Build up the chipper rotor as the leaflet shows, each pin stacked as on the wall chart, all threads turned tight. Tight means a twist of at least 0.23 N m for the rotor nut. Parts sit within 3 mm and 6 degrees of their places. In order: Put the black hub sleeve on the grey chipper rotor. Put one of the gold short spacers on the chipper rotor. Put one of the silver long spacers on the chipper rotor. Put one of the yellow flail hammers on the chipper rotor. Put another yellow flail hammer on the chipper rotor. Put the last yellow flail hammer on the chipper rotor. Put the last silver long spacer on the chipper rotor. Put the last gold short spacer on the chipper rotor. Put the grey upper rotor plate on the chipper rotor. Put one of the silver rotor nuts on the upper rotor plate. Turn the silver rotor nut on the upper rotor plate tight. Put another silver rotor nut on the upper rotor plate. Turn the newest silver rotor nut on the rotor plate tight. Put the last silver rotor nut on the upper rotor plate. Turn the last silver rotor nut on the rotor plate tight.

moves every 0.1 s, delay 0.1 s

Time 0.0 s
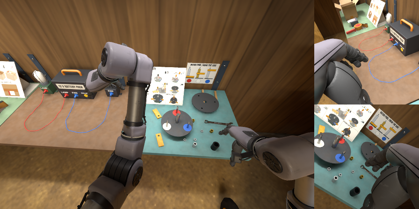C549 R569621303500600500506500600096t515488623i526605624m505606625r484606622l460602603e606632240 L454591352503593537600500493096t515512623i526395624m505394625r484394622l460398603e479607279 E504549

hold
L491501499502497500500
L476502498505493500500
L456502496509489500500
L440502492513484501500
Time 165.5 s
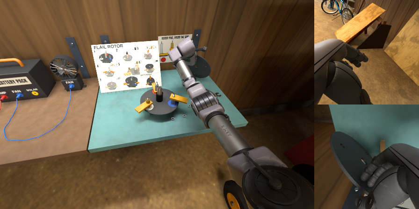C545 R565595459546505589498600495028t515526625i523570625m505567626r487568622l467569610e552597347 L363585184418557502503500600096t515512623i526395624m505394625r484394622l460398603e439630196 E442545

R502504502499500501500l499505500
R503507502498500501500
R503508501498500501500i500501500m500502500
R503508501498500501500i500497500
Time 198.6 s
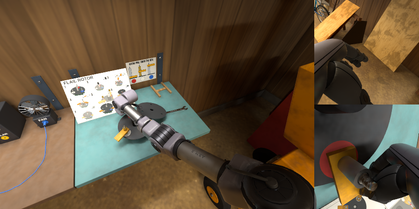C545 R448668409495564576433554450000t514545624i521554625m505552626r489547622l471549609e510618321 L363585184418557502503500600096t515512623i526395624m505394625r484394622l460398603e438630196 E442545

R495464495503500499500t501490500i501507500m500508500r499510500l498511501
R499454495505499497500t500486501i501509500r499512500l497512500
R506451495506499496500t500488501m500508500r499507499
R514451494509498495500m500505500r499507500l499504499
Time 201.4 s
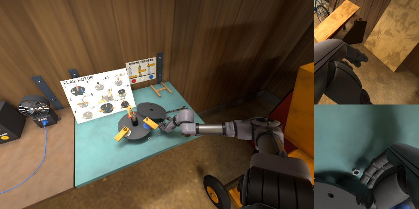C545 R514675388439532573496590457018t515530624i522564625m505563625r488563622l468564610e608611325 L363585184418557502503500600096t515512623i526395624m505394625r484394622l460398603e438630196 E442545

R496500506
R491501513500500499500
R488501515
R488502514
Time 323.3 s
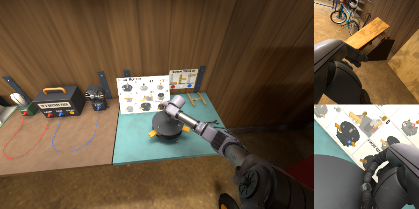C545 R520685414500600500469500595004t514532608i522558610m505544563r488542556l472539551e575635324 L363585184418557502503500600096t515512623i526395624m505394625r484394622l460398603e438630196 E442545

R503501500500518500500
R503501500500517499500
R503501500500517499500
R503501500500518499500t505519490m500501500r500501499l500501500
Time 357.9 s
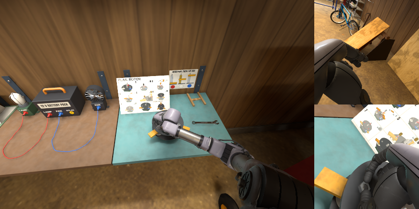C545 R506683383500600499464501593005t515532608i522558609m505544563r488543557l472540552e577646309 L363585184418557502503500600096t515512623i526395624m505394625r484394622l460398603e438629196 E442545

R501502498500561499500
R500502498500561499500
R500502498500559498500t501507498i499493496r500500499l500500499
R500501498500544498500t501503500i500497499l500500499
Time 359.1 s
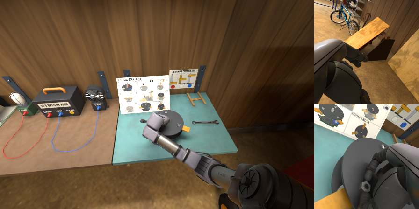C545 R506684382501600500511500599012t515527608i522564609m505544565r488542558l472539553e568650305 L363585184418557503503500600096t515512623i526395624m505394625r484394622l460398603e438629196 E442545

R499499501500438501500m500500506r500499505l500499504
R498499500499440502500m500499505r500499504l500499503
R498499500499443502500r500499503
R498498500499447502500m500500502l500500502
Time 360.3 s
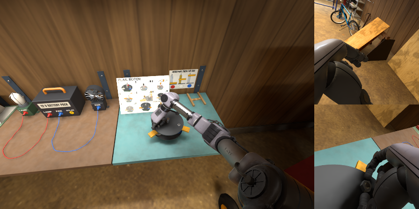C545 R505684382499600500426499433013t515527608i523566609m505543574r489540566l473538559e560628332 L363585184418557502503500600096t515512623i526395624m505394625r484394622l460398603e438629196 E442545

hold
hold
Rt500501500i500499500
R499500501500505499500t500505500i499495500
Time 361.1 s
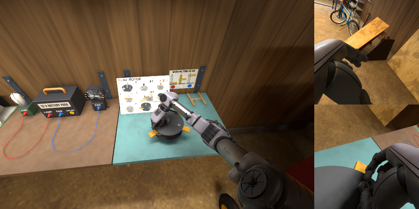C545 R505684383502600500406502465006t515531608i522561610m505543574r489540566l473538559e577629329 L363585184418557503503500600096t515512623i526395624m505394625r484394622l460398603e438629196 E442545

R500500500501553501500t500498500
R501500500501549502500t501502499i500496498m500500499l500500499
R500500499501550502500t501505497i499493496m500500497r500500497l500500497
R500500499501552501500t501507497i499492496
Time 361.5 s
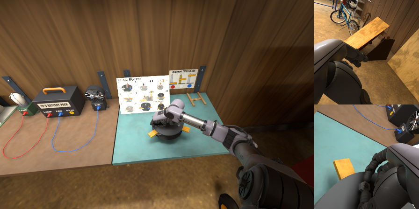C545 R506684383501600499408502540005t515531608i522559609m505543574r489540565l473538559e590631321 L363585184418557503503500600096t515512623i526395624m505394625r484394622l460398603e438629196 E442545

R501501499501555500500m500500497r500500497l500500498
R501501499501558500500t501507498i499492497m500500497r500500497l500500498
R501501499501561500500m500500497l500500498
R501501499501562499500m500500497r500500497l500500498
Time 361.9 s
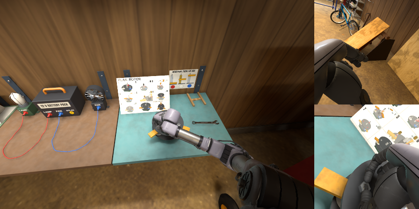C545 R506683383500600499466501594004t515532608i522558609m505544569r489540561l473538555e576647308 L363585184418557502503500600096t515512623i526395624m505394625r484394622l460398603e438629196 E442545

R501502499500561499500t502508497m500500497r500501497l500501498
R500502498500562499500
R500502498500558498500t502506498i500495497m500500498l500500499
R499501498500544498500t501502499i500499499m500500501r500499501l500499500
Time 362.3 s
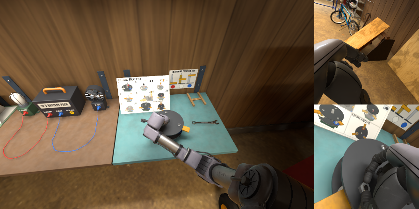C545 R506683382499600499552501585005t514531608i522558609m505544566r488541558l473539553e548651305 L363585184418557502503500600096t515512623i526395624m505394625r484394622l460398603e438629196 E442545

R499501499500524499500t500500501i500501500l500499501
R500501499500505499500t500499500
R500501500500488499500t500498500i500501500
R500501501500467500500i500502500
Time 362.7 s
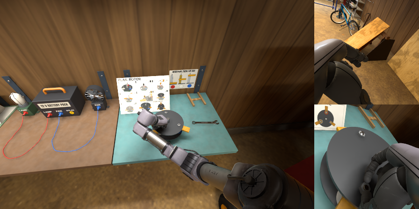C545 R506683382500600500573500569006t514531608i522559609m505544567r489540559l473538554e544650305 L363585184418557502503500600096t515512623i526395624m505394625r484394622l460398603e438629196 E442545

R500501501500449500500t500496500i500504500
R501501501500441500500t501496500i501507500m500500502r500500502l500500502
R500500501500440501500m500500505r500500505l500500503
R499498502500438501500t501500501i500503500m500500505r500500505l500500504
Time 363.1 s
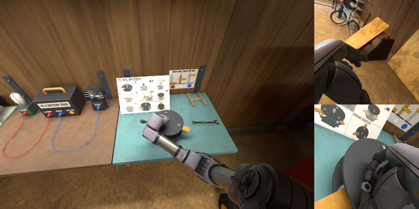C545 R506684382501600499508500600013t515527608i522565609m505543568r489540560l473538555e569650306 L363585184418557503503500600096t515512623i526395624m505394625r484394622l460398603e438629196 E442545

R498498501499439501500m500500504r500500504l500500503
R498499500499441502500l500500502
R498499500499443502500r500500502
R499499500499448502500m500500501
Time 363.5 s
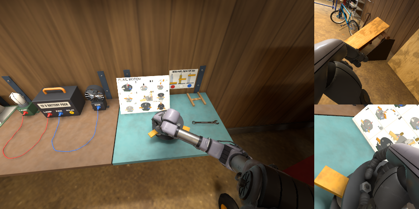C545 R506684382502600500428501569013t515527609i523566609m505543573r489540565l473538559e589635318 L363585184418557503503500600096t515512623i526395624m505394625r484394622l460398603e438629196 E442545

R498499501499451502500
R499499501499450501500
R499498500499449501500
R498498499499447501500
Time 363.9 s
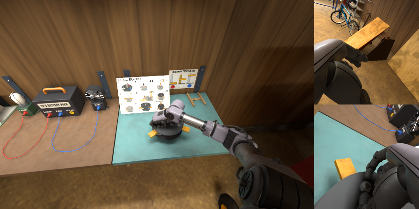C545 R505684383502600501400502502013t515527609i523566609m505543574r489540566l473538559e583628327 L363585184418557502503500600096t515512623i526395624m505394625r484394622l460398603e438629196 E442545

R498499499499443501500
R497499498499443500500t500501500i500499500
R497497497498463500500t500505500i499495500
R498498497498486499500
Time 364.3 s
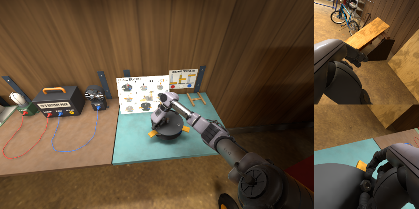C545 R505684382499600501427500432012t515527609i523565609m505543574r489540566l473538559e559628332 L363585184418557502503500600096t515512623i526395624m505394625r484394622l460398603e438629196 E442545

R502500498499497499500i499495500
Rt500498500i500499500
R499500500t501500499i500498499m500500499r500500499
Rt501503497i500496497m500500497r500500497l500500498
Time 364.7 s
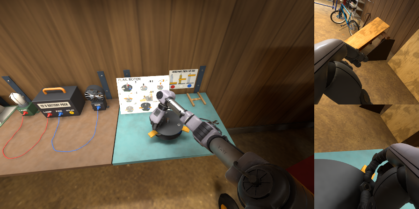C545 R505684382500600500431500428007t515530609i522560609m505543574r489540566l473538559e557628332 L363585184418557502503500600096t515512623i526395624m505394625r484394622l460398603e438629196 E442545

Rt501509496i499492496
Rt501506498i500495498m500500497r500500497l500500497
Rm500500497r500500497
R500500500500504500500t501506498i500494498m500500497r500500497l500500498
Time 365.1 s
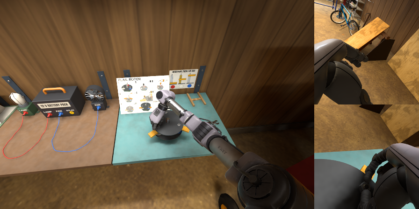C545 R505684382500600500431500428005t515531607i522558608m505543570r489540562l473538556e557628332 L363585184418557503503500600096t515512623i526395624m505394625r484394622l460398603e438629196 E442545

R501501501501525499500t501507498m500500497r500500497l500500498
R501501502501547499500t501508498i500493497m500500497r500501497l500500498
R502502501500555500500m500500497r500501497l500501498
R502502501500555501500m500500497l500501498
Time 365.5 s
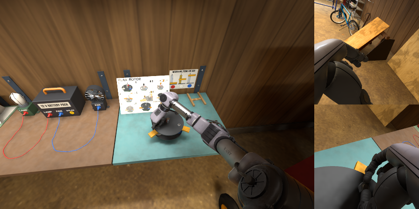C545 R505683383502600500406502466004t515532608i522559609m505544566r488541558l473538554e577629329 L363585184418557503503500600096t515512623i526395624m505394625r484394622l460398603e438629196 E442545

R502502500500552501500r500501498l500501498
R502502499500549501500m500501498
R501502499501549501500
R501502499501553501500i499492496m500501499r500501499l500501499
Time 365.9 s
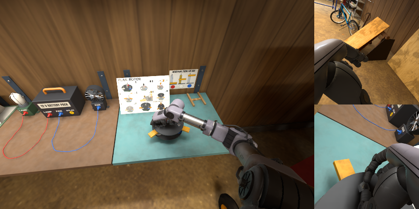C545 R505683383501600499408502539004t515532608i522559609m505544563r488542556l473539552e590631321 L363585184418557503503500600096t515512623i526395624m505394625r484394622l460398603e438629196 E442545

R501502499501555501500
R501502499501558500500
R501502499501560499500
R500502499500561499500
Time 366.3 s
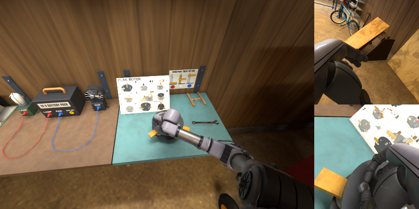C545 R506683383500600499466501594005t515532608i522558609m505545563r488543555l472540551e576647308 L363585184418557502503500600096t515512623i526395624m505394625r484394622l460398603e438629196 E442545

R500502499500562499500
R500502498500561499500
R499502498501559498500t502506498i500495497
R499502498501543498500t501502499i500498499
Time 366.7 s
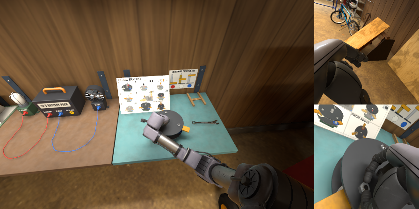C545 R507683382499600499552501586005t514531608i522558609m505545563r488543555l472540551e549651305 L363585184418557502503500600096t515512623i526395624m505394625r484394622l460398603e438629196 E442545

R499501499500525498500t501500500i500501500
R500501500500505499500t500499500
R500501500500488499500t500498500i500501500
R501502500500467500500i500502500
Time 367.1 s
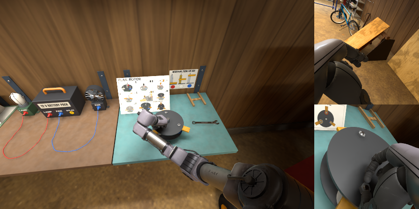C545 R506683382500600500572500569006t514531608i522559609m505545563r488543555l472540551e544650305 L363585184418557502503500600096t515512623i526395624m505394625r484394622l460398603e438629196 E442545

R500501501499450500500t500496500i500504500
R500500501500441500500t501496500i501507500m500499503r500499503l500499502
R500499502500439501500t501497501m500500506r500499505l500499504
R499499502500438501500t501500501m500500506r500499505l500499504
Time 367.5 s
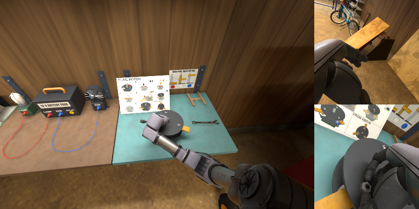C545 R506684382501600500509500600013t515527608i522564609m505544565r488542557l472539552e568650306 L363585184418557503503500600096t515512623i526395624m505394625r484394622l460398603e438629196 E442545

R499499501500438501500i500500501m500500506r500499506l500499505
R498499500499440502500m500499505r500499505l500499504
R498499500499443502500m500499504r500499504l500499504
R499499501499447502500
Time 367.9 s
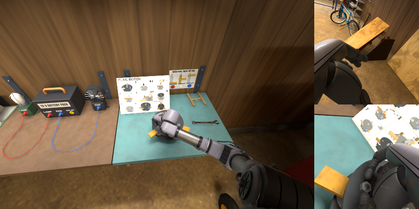C545 R506684382502600500428501569013t515527609i523566610m505544572r489541564l473538558e589635318 L363585184418557503503500600096t515512623i526395624m505394625r484394622l460398603e438629196 E442545

R499499501499451501500
R499498501499451501500r500500501
R498499500499449501500
R498498500499447501500
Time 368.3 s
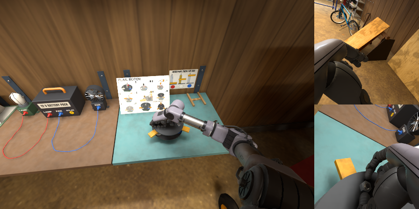C545 R505684383502600501400502502012t515527609i523565610m505543574r489540566l473537560e583628327 L363585184418557502503500600096t515512623i526395624m505394625r484394622l460398603e438629196 E442545

R498499499499444500500
R498499497499443500500
R497498496498463500500
R499498498498486500500
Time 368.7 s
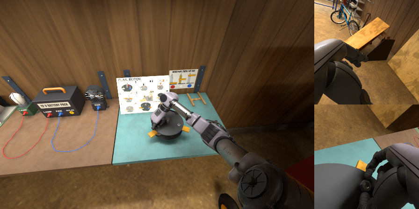C545 R505684382499600501427500432012t515527609i523565610m505543574r489540566l473537560e558628332 L363584184418557502503500600096t515512623i526395624m505394625r484394622l460398603e438629196 E442545

hold
hold
hold
hold
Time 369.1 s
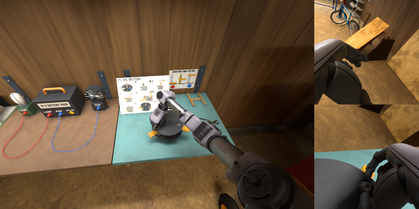C545 R505684382500600500431500428012t515527609i523565610m505543574r489540566l473537560e557628332 L363585184418557502503500600096t515512623i526395624m505394625r484394622l460398603e438629196 E442545

R500500499t500503500i500496500
R500500500500504499500t500505500i499495500
R500500501501525499500i499495500
R501500502501547499500i500496500
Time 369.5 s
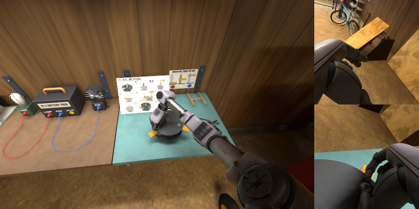C545 R504684382501600500426500433007t515530609i522561610m505543574r489540566l473537560e563629331 L363585184418557503503500600096t515512623i526395624m505394625r484394622l460398603e438629196 E442545

R503501500500555500500t500499499i500498499r500500499
R501501500500554501500t501501498i500496497m500500498r500500498l500500498
R501501500501552502500t501503498m500500497r500500497
R501500499501550502500t501505499i500495498m500500497r500500497l500500497
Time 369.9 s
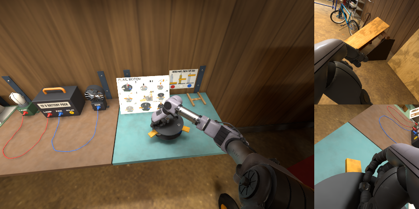C545 R505684383503600500400503505006t515530608i522559609m505543573r489540565l473537559e587629326 L363585184418557503503500600096t515512623i526395624m505394625r484394622l460398603e438629196 E442545

R501500499501549502500t501504499i500497499m500500497r500500497
R500501499501553501500m500500497l500501498
R501502499501554500500r500501498
R501502499501558500500i500497499l500501499
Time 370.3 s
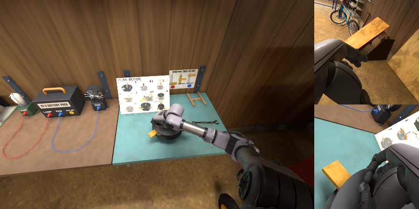C545 R506684383501600499430501571004t515532607i522559609m505543569r489540561l473538556e586639315 L363585184418557503503500600096t515512623i526395624m505394625r484394622l460398603e438629196 E442545

R501502499501561500500t501504499i500496499m500501499l500501499
R500502499501561499500m500501498r500500499l500501498
R500502498500562499500t501506498i499495498r500501498
R500502498500562499500t502507498m500500498r500501498l500500498
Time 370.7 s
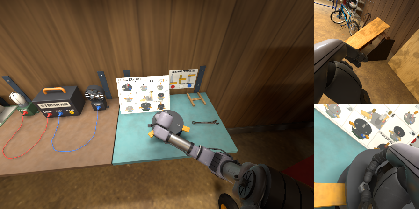C545 R506684383499600499509501600005t514531607i522558609m505544567r488541560l473539554e562651305 L363585184418557502503500600096t515512623i526395624m505394625r484394622l460398603e438629196 E442545

R499501498500560498500t502505498i500496498l500500499
R499501498500543498500t501502500i500499500m500500501r500499501l500500501
R499501499500525498500t500499500i500501500l500500501
R500501499500505498500m500500501
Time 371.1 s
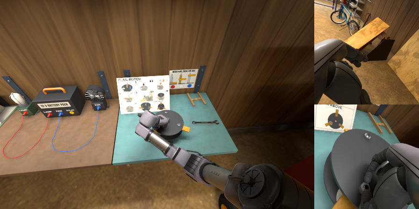C545 R506684382499600500573501568005t514531607i522558609m505544566r488541559l473539554e543649306 L363585184418557502503500600096t515512623i526395624m505394625r484394622l460398603e438629196 E442545

R500501500500488499500t500498500i500501500
R500501501500467500500t500498500i500502500
R500501501500449500500t500496500i500504500
R501500501500441500500i500505500
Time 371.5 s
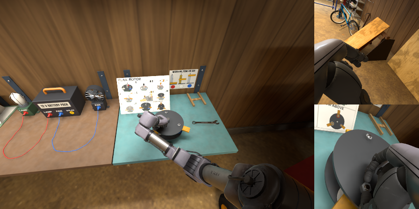C545 R506684382500600500550500587008t514529607i522560609m505544567r488541560l473539554e554652304 L363585184418557503503500600096t515512623i526395624m505394625r484394622l460398603e438629196 E442545

R500500501500439501500t500499500i500505500m500499503r500499503l500499503
R499499502500438501500t501500501m500499505r500499505l500499504
R498499501499438501500m500500506l500499504
R498499500499441501500r500500503l500499503
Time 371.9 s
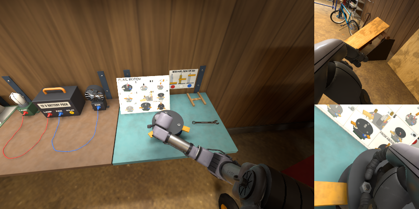C545 R506684383502600500464501593012t515527608i523565609m505543571r489540563l473538557e581644311 L363585184418557503503500600096t515512623i526395624m505394625r484394622l460398603e438629196 E442545

R498499500499443502500r500500502
R499499500499447502500m500500501
R499498501499450502500i500500501
R499498501499450501500
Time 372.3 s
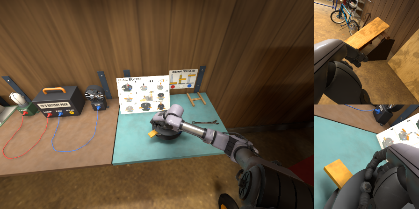C545 R505684382502600500408502538013t515527608i523566609m505544574r489540566l473537559e589630323 L363585184418557502503500600096t515512623i526395624m505394625r484394622l460398603e438629196 E442545

R499499501499449501500
R498499500499446501500
R498499499499444500500
R497498497499444500500t500502500i500498500
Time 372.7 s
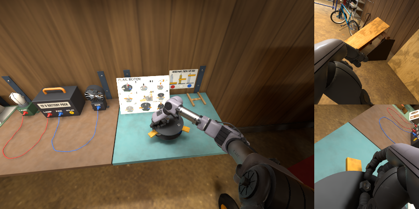C545 R505684383501600501407501464013t515527608i523566610m505544574r489540566l473537559e570629330 L363585184418557502503500600096t515512623i526395624m505394625r484394622l460398603e438629196 E442545

R497498497498463500500t500505500i499495500
Ri499495500
R501500499499497499500i499495499
Rt500499500i500499499
